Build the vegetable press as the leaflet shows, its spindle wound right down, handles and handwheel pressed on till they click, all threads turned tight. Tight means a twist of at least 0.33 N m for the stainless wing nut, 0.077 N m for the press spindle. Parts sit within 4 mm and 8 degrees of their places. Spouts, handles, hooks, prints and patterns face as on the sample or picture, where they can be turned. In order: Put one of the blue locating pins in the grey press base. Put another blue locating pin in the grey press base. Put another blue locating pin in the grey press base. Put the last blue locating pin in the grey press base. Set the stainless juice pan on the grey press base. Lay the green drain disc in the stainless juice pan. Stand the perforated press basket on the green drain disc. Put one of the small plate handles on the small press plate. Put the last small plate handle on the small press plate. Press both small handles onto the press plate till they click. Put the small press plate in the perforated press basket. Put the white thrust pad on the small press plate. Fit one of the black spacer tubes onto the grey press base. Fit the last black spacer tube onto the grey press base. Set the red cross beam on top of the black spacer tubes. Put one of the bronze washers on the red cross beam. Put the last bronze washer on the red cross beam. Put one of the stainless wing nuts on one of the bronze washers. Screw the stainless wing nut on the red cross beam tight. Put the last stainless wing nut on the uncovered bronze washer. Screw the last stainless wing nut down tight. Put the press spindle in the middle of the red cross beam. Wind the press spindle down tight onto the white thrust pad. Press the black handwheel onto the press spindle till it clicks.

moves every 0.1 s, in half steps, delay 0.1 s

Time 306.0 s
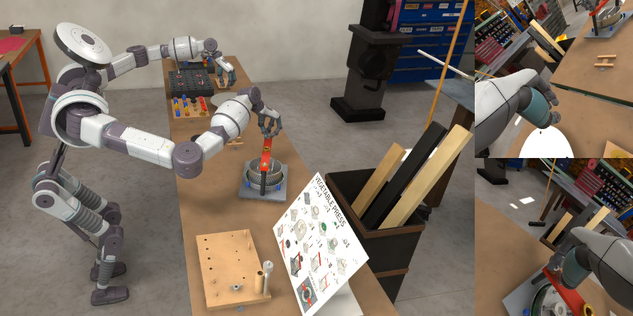C533 R543728668501600502595499532006t494540648i530556652m505577652e458704564 L490728816500600501411499546016t521460653i530424655m506424655e358686817

R504498502496444501500t510506501i500499499m500498499
R504498499497428500500t500501500i501500500m500501500
R506500501499426498500t499501499i500499499
R506500501499424498500i500500499m500502500e506498513
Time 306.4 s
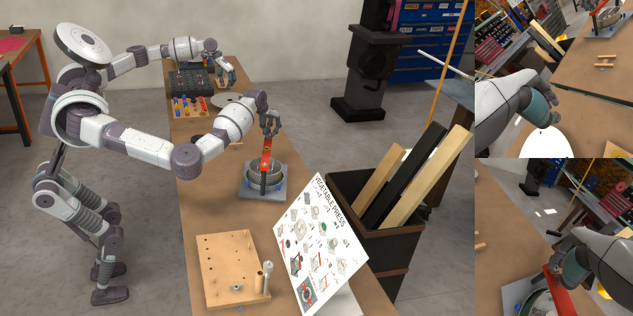C533 R543728667500600501575499566011t496536650i531557652m505577652e457705563 L490728816500600501411499546016t521460653i530424655m506424655e358686817

R506500498500428500500t499503498m500502500
R505500497500454500500t500499499i500504500m500504500
R504500495500482500500t508495502i501513501m500509501
Rt517493504i502525502m501516502
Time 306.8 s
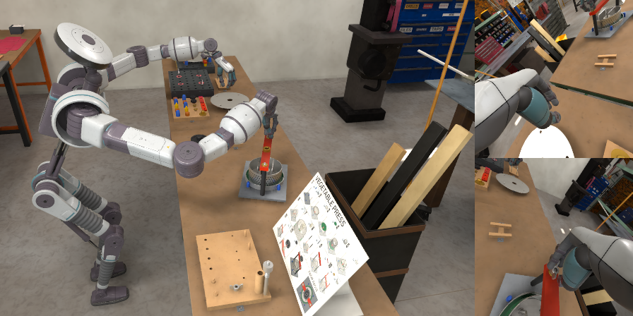C533 R543728667501600500543499590011t494537648i531559651m505578652e458705566 L490728817500600501411499546016t521460653i530424655m506424655e358686817

Rt520495505i499528502m501518503
Rt517497503i498528501m502517502
R501502504500502500500t514499502i497510501m501506501
R490500507500514500500t515500501i499499501m500498500
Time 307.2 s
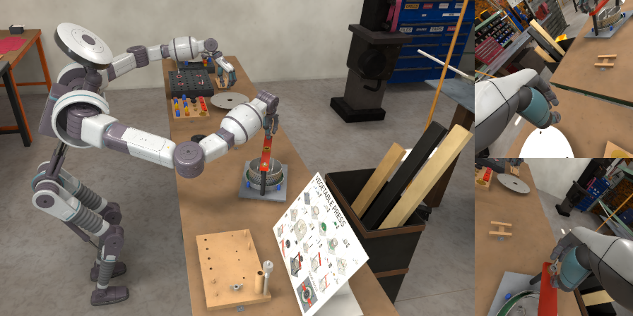C533 R544728667501600500543499591044t510530652i530590653m506598655e458705566 L490728816500600501411499546016t521460653i530424655m506424655e358686817

R484496509500524500500t517501501i500494501m499494500
R485484510500518500500t519502501m499494500
R485470510t516501501i500502500m500499500
R495464506t501500500m500497500
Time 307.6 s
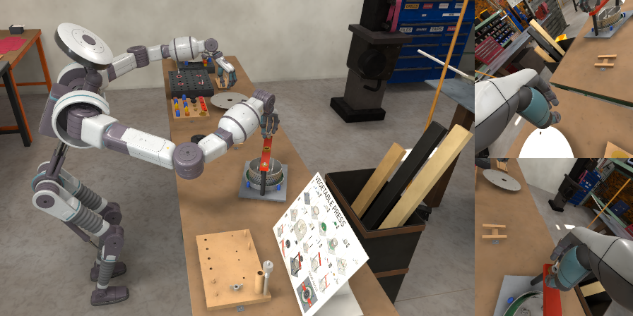C533 R543726668501600500552499585040t526529653i530586654m506592655e458704564 L490728816500600501411499546016t521460653i530424655m506424655e359686817

R500472500t495498500m500495500
R503486498t495498500
R502494496m500495500
Rt499508498i500495499m500499499
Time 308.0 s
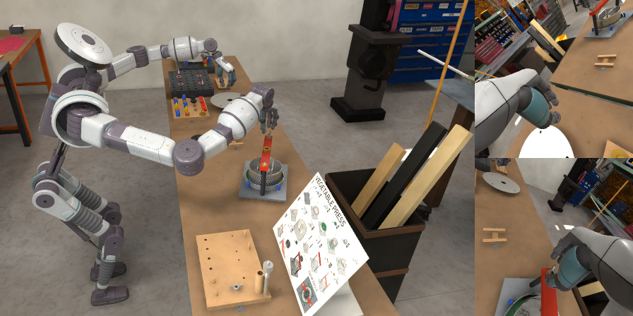C533 R542721668501600500553499585041t522528653i530590654m506588655e458702565 L490728817500600501411499546016t521460653i530424655m506424655e358686817

Rt501517496i500489498m500497498
Rt500501500i500498500m500499500
Ri500503501m500501501
R503500500500498500500t500500501i500499500m500498500
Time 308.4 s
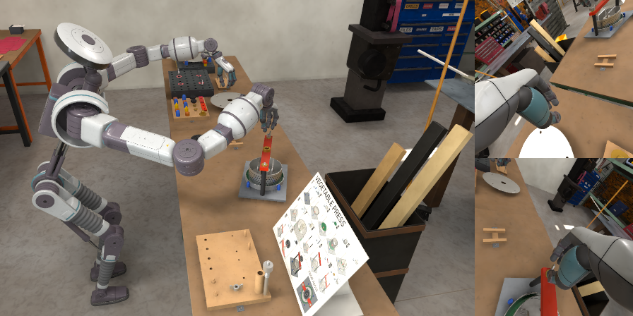C533 R542720668501600500553499585028t522537652i530584654m506585654e458702565 L490728817500600501411499546016t521460653i530424655m506424655e358686817

R503502498500490500500t500497501i500501501m500500501
R503502498501480502500t500506499i500496499m500498499
R505504497501474502500t499495501i500501501m500500501e504496512
R507504495500474500500
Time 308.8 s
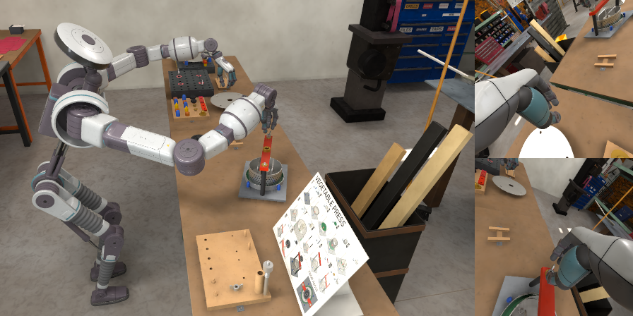C533 R543721668501600501544499590029t522535652i530585654m506585654e459702566 L490728816500600501411499546016t521460653i530424655m506424655e358686817

R507502495500474500500
R503504498500470500500t500498500
R503502498500448500500
R500502497498424501500
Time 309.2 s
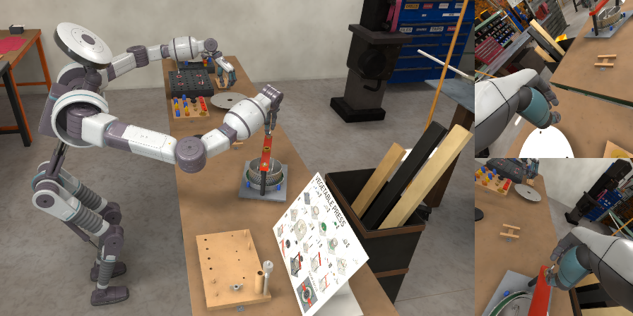C533 R544722667501600501523499597034t521531653i530586655m506585655e460702570 L490728816500600501411499546016t521460653i530424655m506424655e358686817

R502500499498412501500
R501500502498410501500
R501500502498414501500
R500500500498420501500
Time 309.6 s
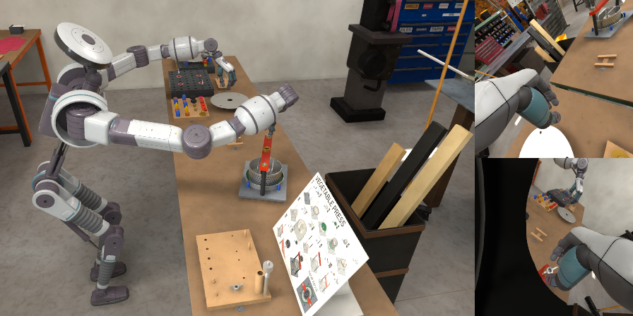C533 R545722666501600501462499593034t521531653i530586655m506585655e465697588 L490728816500600501411499546016t521460653i530424655m506424655e358686817

R499510498498448501500
R498522501496478501500
R500530497
R500528497
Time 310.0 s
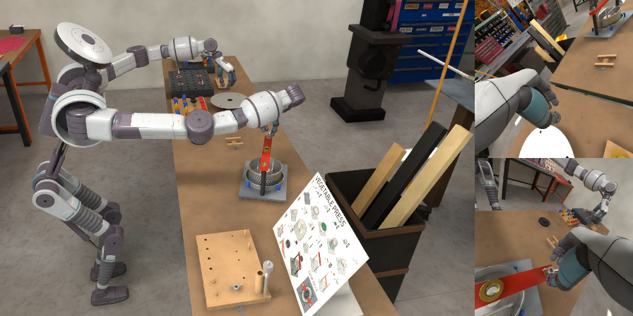C533 R545725666501600501435500576034t521531653i530586655m506585655e466690606 L490728817500600500411499546016t521460653i530424655m506424655e358686817

R500518497
hold
hold
Rt500503500i500496500m500496500
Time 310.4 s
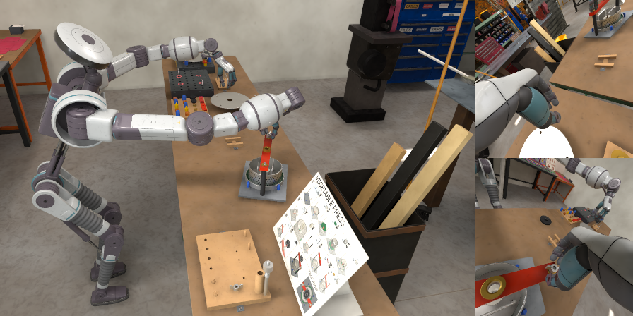C533 R545728666501600500436500576034t521531653i530586655m506585655e466692606 L490728816500600501411499546016t521460653i530424655m506424655e358686817

Rt500505500i500494500m500494500
Ri500494500
Rt500504500i500494500m500494500
Rt500504500i500494500m500494500
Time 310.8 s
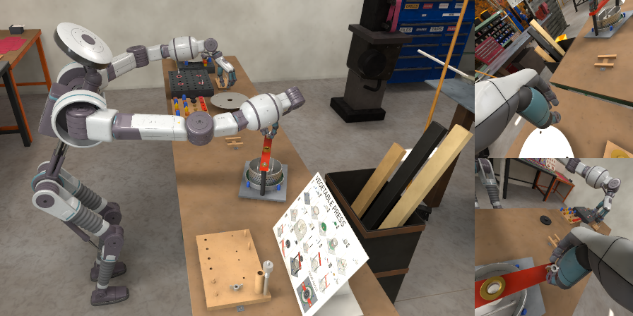C533 R545728666501600500436500576024t521535653i530580655m506579655e466692606 L490728816500600501411499546016t521460653i530424655m506424655e358686817

Ri500494500m500494500
Rt500504500i500494499m500494499
Rt500504500i500494500m500499499
Rt500499500i500494500
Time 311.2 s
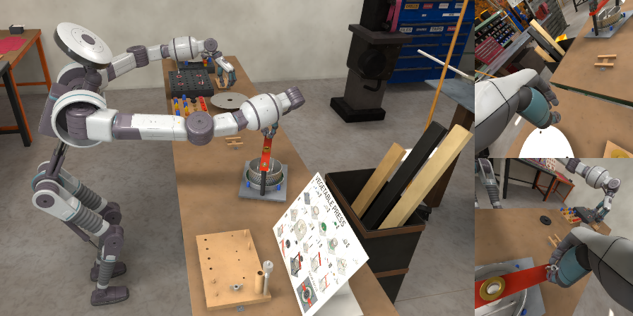C533 R545728666501600500436500576015t521538653i530573655m506575655e466692606 L490728817500600501411499546016t521460653i530424655m506424655e358686817

Rt500503499i500498499m500497499
Rt501512497i500494497m500493498
Rt502521494i500489495m501490497
R502502499500514500500t502522493i500488495m501491496e498508470
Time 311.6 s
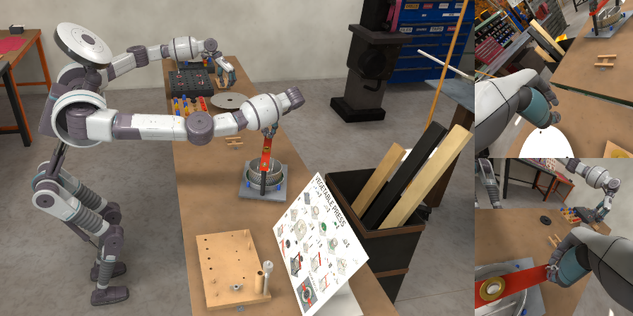C533 R545728666501600500435500576013t521539653i530571654m505574655e466692606 L490728817500600501411499546016t521460653i530424655m506424655e358686817

R500500500500542500500t503523493i499487495m501490496
R497500500500564500500t503522492
R498500501502572499500i499489496m500488495
R501500502502560499500t506523492i500491496m500486494e481530411
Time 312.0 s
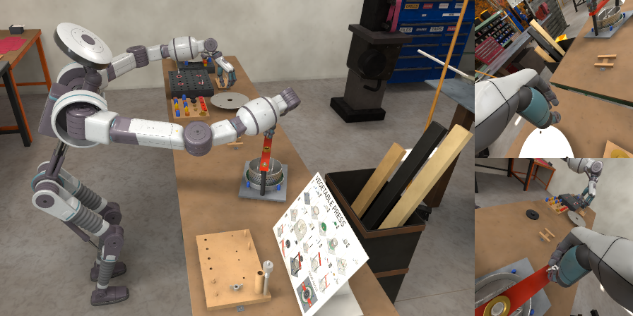C533 R544728666500600499462501593013t518540653i530568653m507577656e465697594 L490728816500600501411500546016t521460653i530424655m506424655e358686817

R503500500503534500500t509523493i500493497m499486495
R506502501503514500500
R506502501t513524492i500499499
hold
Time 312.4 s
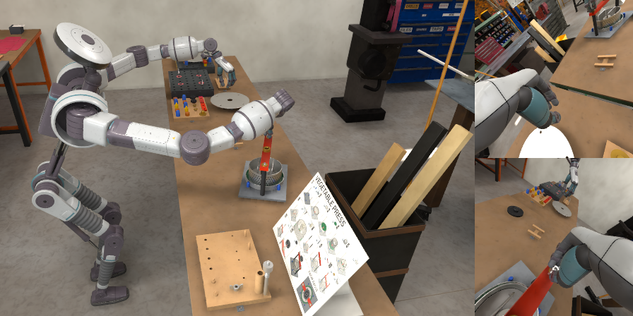C533 R543728666500600500481500598012t515539653i530563651m507579657e463701582 L490728817500600501411500546016t521460653i530424655m506424655e358686817

R507502500499494498500t508514497i500499500m500491497
R507502500499470498500t501501500i500499500m500499500
R508502501500450500500t500499500i500499500m500500499
R508502501498442501500t499498500i500500499m500501500
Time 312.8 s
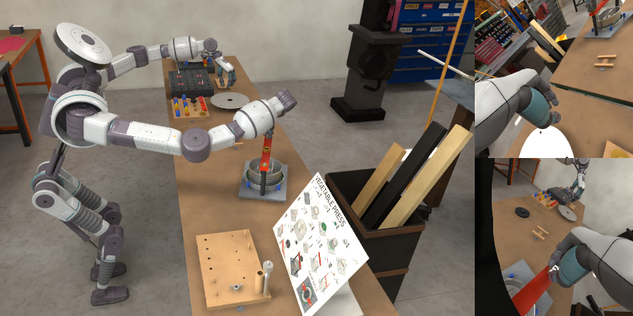C533 R543728666501600501466499594013t516539653i530565652m507579657e464700586 L490728816500600501411499546016t521460653i530424655m506424655e358686817

R506502501497450500500m500502500
R504502502497472500500t499499499i500500499m500502500
R503502500t499496500i499502500m500505500
Rt502492500i499514502m500506499
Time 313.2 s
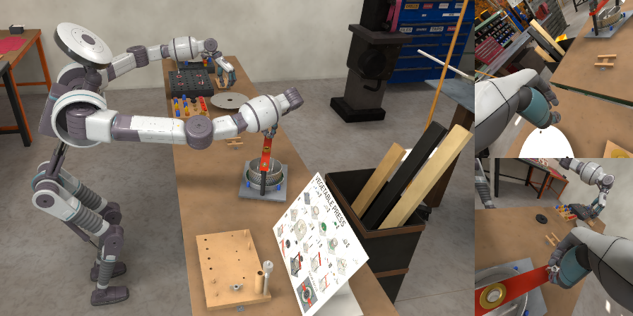C533 R544728666500600500441500581017t515537653i530567652m507581656e466694601 L490728817500600501411499546016t521460653i530424655m506424655e358686817

Rt504494501i499518502m499504499
Rt505497501i499520502m499501499
R500500503500500500500t504501500i500508501
R498490501i500500501m500499499
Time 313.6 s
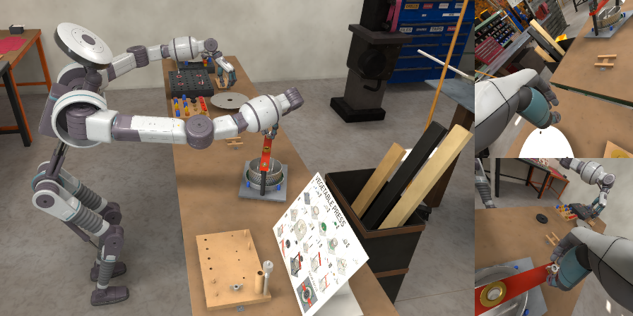C533 R545728666500600500441500581035t519530653i529586654m506586655e466694602 L490728817500600501411499546016t521460653i530424655m506424655e358686817

R499472498
R500452497t501502500i500499500m500497499
R500440497i500497500
R496440483500502500500t501504499i500497499
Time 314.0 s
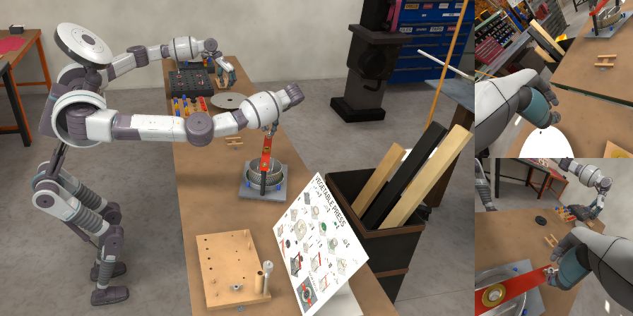C533 R544721665500600500441500581031t521533653i529585655m506584654e466691602 L490728816500600501411499546016t521460653i530424655m506424655e358686817

R488448455500506500500t500500501i500499500e496488442
R483468421500510500500t500502500i500498500e492506405
R480484399500512500500t501507498i500495499m500498499e485520388
R477500391501514502500t500499500i501500500m500500501e477530384
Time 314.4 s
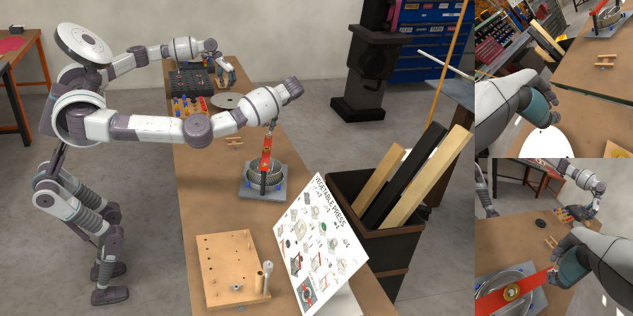C533 R542712655501600500445501584028t521534653i529582655m506582654e466688592 L490728817500600500411500546016t521460653i530424655m506424655e358686817

R476510390501514502500t500498500e471532386
R475514392501512502500i500503501m500501501e466530394
R476520394500512500500e464528401
R476520394500512500500e460524406
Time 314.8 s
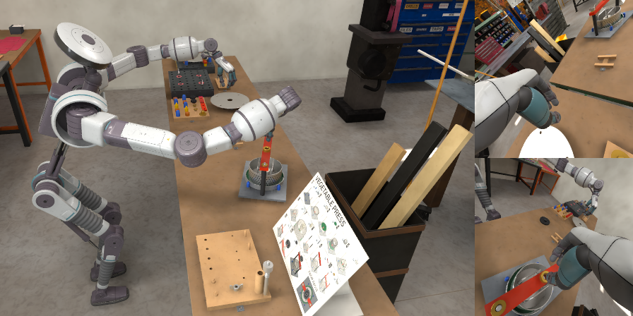C533 R537714632501600500454501589028t521534653i530582655m506583655e460694568 L490728816500600501411499546016t521460653i530424655m506424655e358686817

R475520392501512502500e458520410
R475524392501514502500e456518414
R476526394500514503500e452514419
R478522396500512500500
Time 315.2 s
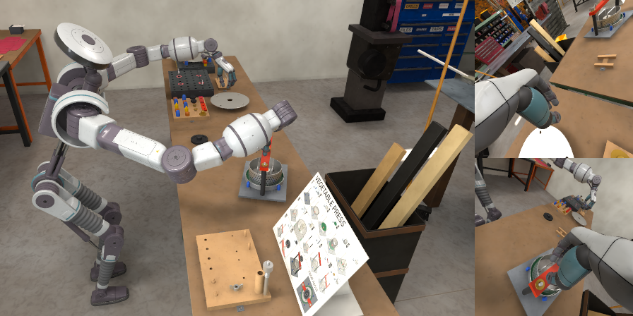C533 R533719609501600500462500593028t521534653i530582655m506582655e451699548 L490728816500600501411499546016t521460653i530424655m506424655e358686817

R475526395500512500500
R476524394500512500500
R476524394500512503500
R476524394500512503500e447496439
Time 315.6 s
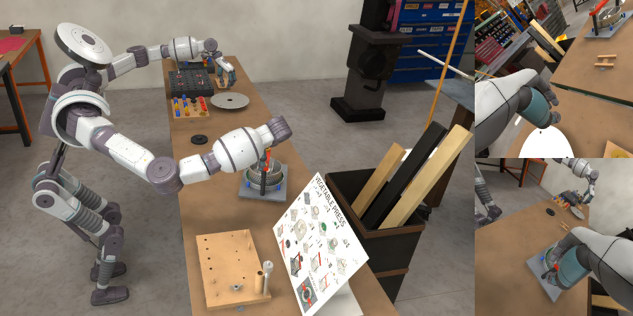C533 R528724587501600500471500596028t521534653i530582655m506582655e441701532 L490728816500600500411500546016t521460653i530424655m506424655e358686817

R478524396500514500500
R476522394500514500500
R475524395500512500500
R475524395500512500500
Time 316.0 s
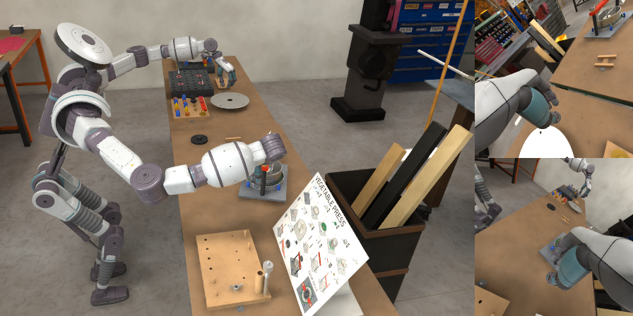C533 R524729565501600500480500598028t521534653i530582655m506582655e430701520 L490728816500600501411500546016t521460653i530424655m506424655e358686817

R476526394498512501500
R476524394498514501500
R478522396500514500500e455484464
R476522397500512500500e458484468
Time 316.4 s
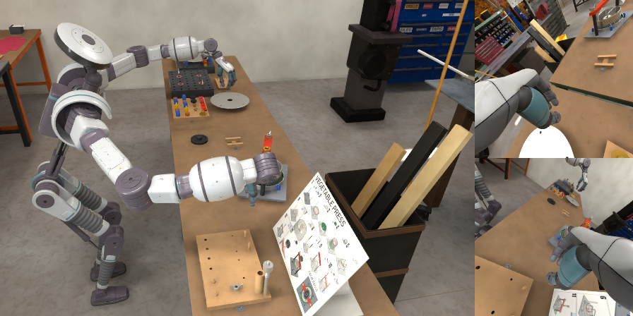C533 R519734543500600500490500599028t521534653i530582655m506582655e420700511 L490728816500600501411499546016t521460653i530424655m506424655e358686817

R475524395500512500500e463484472
R475524395500512500500
R476526394498512501500
R478526396498512501500
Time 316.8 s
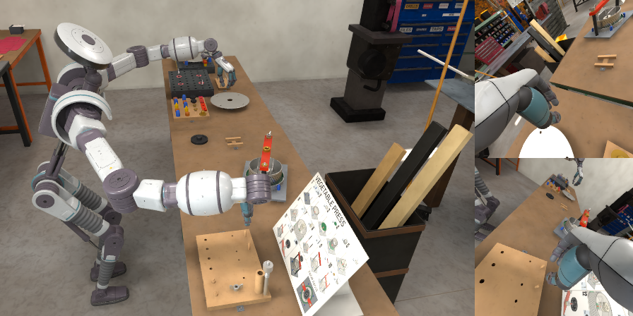C533 R514739520500600501498499600028t521534653i530582655m506582655e411697505 L490728816500600501411499546016t521460653i530424655m506424655e358686817

R478526396497514500500
R476528397499514498500
R476532397500512500500
R476536397498512501500
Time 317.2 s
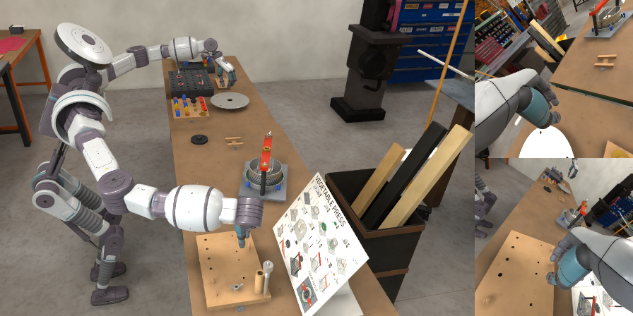C533 R510745498501600501508499600028t521534653i530582655m506582655e407696502 L490728816500600501411499546016t521460653i530424655m506424655e358686817

R478542400498512501500
R480548409497512500500
R482556419497510500500
R487556440
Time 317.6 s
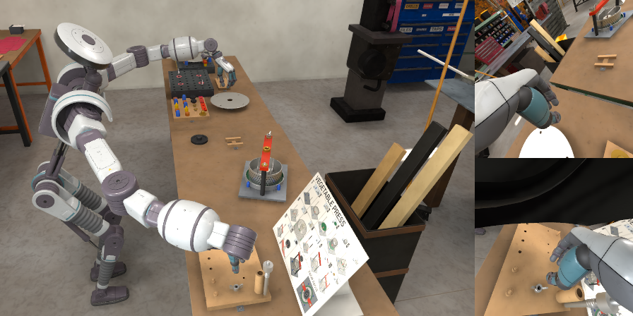C533 R506754478501600501517499599028t521534653i530582655m506582655e410698504 L490728816500600501411499546016t521460653i530424655m506424655e358686817

R494548467498504501500
R501532487
R500514497
R500502500
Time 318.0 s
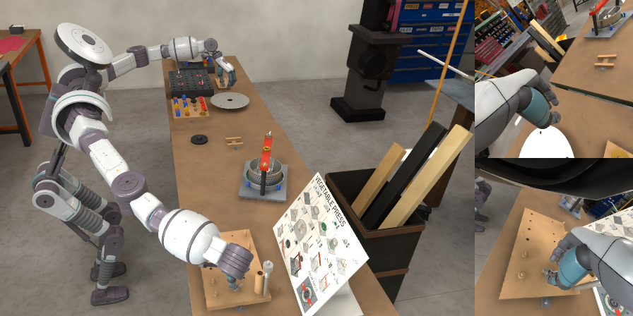C533 R505763471501600501519499598028t521534653i530582655m506582655e416701508 L490728816500600501411499546016t521460653i530424655m506424655e358686817

hold
hold
hold
hold
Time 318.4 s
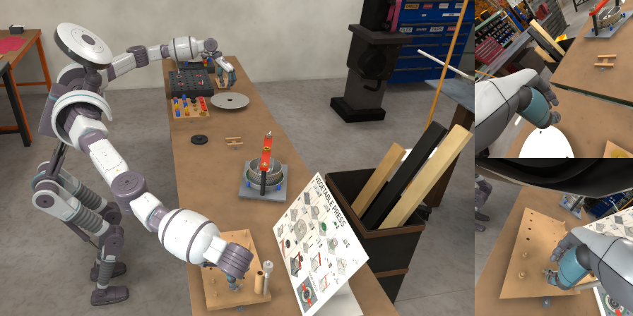C533 R505763471500600500519500598028t521534653i530582655m506582655e416701508 L490728816500600501411499546016t521460653i530424655m506424655e358686817

hold
Re499492498
hold
Re499486498
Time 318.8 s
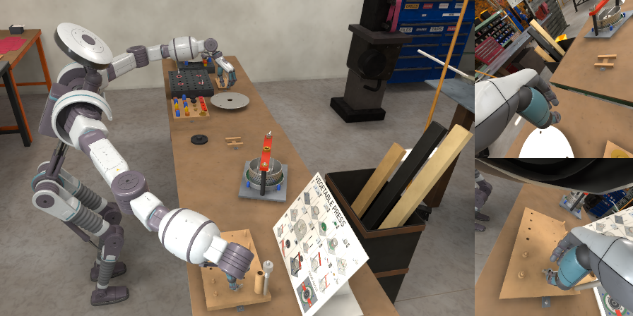C533 R505763471500600500519500598028t521534653i530582655m506582655e416701508 L490728816500600501411499546016t521460653i530424655m506424655e358686817

R500500500
Re499486498
hold
R502498499e498486501
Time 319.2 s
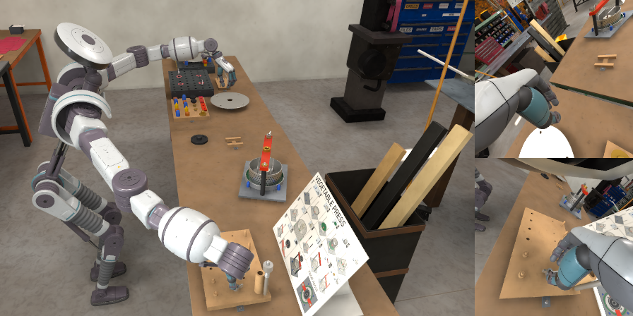C533 R505763471500600500519500598028t521534653i530582655m506582655e416699508 L490728816500600501411499546016t521460653i530424655m506424655e358686817

Re501486502
hold
Re500488500
hold
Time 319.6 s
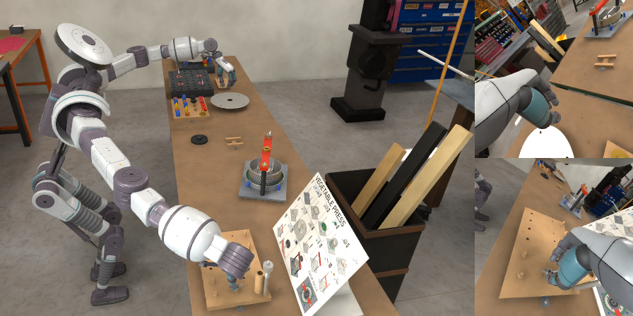C533 R505763471500600500519500598028t521534653i530582655m506582655e416696508 L490728817500600501411499546016t521460653i530424655m506424655e358687817

R500498500499500498500e500486497
R500498500e500486497
Re502484499
hold
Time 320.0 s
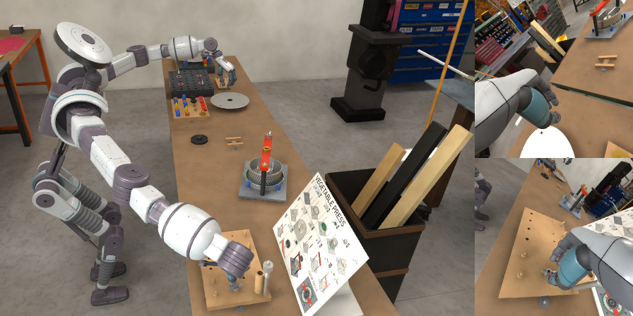C533 R505763471501600500519500598028t521534653i530582655m506582655e416693508 L490728816500600501411500546016t521460653i530424655m506424655e358685817

hold
hold
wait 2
R502510499
R503522498
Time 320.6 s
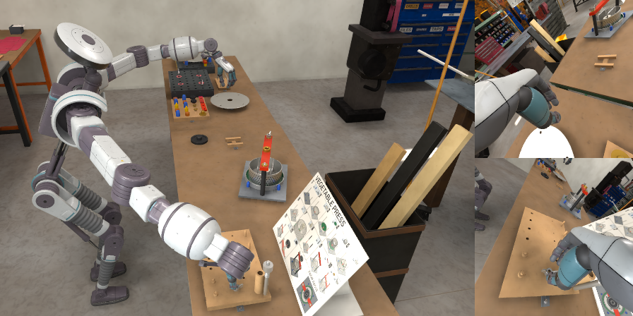C533 R505763471501600500519500598028t521534653i530582655m506582655e416692508 L490728816500600501411499546016t521460653i530424655m506424655e358686817

R504532499500500503500
R503536500
R501532502
R499522498t500501501i500498500m500498500
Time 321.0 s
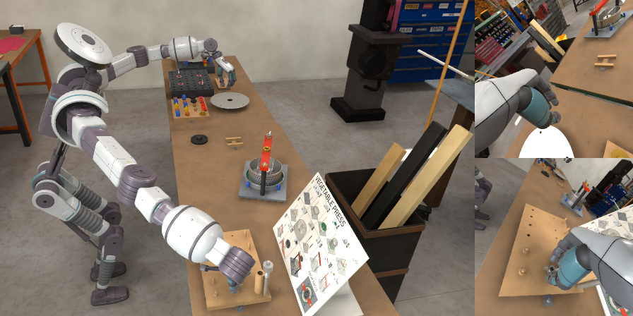C533 R505769471500600500519500598028t521534653i530582655m506582655e421696511 L490728817500600501411499546016t521460653i530424655m506424655e358686817

R499510498t500504501i500494500m500494500
Rt500505500
R500508500t500506500i500494500m500494500
Rt501507500i500494500m500494500
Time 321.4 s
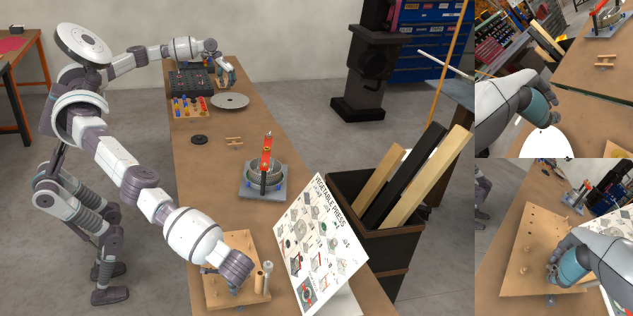C533 R505771471500600500520500598023t520536654i529578655m506578655e422698513 L490728817500600500411500546016t521460653i530424655m506424655e358686817

Ri500494500m500494500
Rt501507499i500493499m500494499
Rt500502499i500491499m500499499
Rt500503499i500498499m500498499
